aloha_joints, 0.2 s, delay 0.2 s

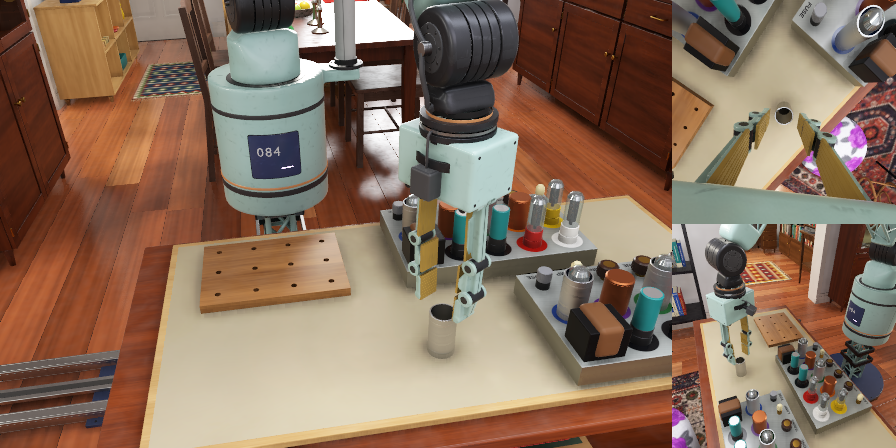R joints -13 47 93 0 39 74, 849 193 121, 0 0 -100, 87 49 0, 56. Torso joints 154. Base. Camera 1453 -40 617, -85 12 -52, 16 99 -3
[-0.232, 0.820, 1.629, -0.002, 0.689, 1.290, 0.32, 0.154, 0.000, 0.000, 0.000]

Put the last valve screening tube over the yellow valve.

[-0.234, 0.848, 1.634, -0.002, 0.657, 1.291, 0.32, 0.154, 0.000, 0.000, 0.000]
